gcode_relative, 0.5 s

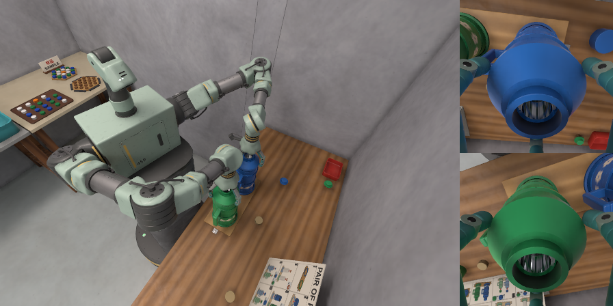R 362 153 247, -1 0 -100, 52 85 0, 110, tips 0 -61 147, 56 32 147, -56 32 146. L 311 346 247, 0 0 -100, -78 62 0, 111, tips 0 63 147, 55 -32 147, -55 -32 147. Base. Camera 645 -158 1025, -42 47 -78, 71 70 4

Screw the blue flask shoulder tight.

T1 G91 G1 X0.4 Y0.1 Z-3.6 A0.0 B0.0 C0.0 S89.4
T1 M100 (thumb) 0.0 22.4 -1.6
T1 M100 (index) -38.4 -21.5 -8.0
T1 M100 (middle) 37.9 -22.2 -8.1
T2 G91 G1 X-0.2 Y-0.1 Z-3.4 A0.0 B0.0 C0.0 S89.1
T2 M100 (thumb) 0.0 -29.0 -3.3
T2 M100 (index) -39.3 22.1 -8.4
T2 M100 (middle) 39.1 22.9 -8.4
